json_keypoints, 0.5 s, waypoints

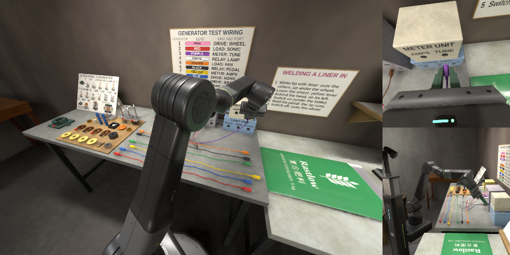R 135 -700 151, 31 -53 -79, -87 -49 0, 15. Base. Head -42 34. Camera -105 -62 500, 61 -55 -57, -67 -74 0
{"arm": {"points": [98.4, -636.2, 245.9, 150.2, -691.9, 151.5, 120.1, -708.9, 151.3]}, "base": [0.0, 0.0, 0.000], "head": [-0.739, 0.601]}

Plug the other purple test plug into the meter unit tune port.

{"arm": {"points": [99.8, -639.4, 243.6, 145.9, -698.5, 149.4, 128.5, -708.5, 149.3]}, "base": [0.2, -0.2, 0.000]}
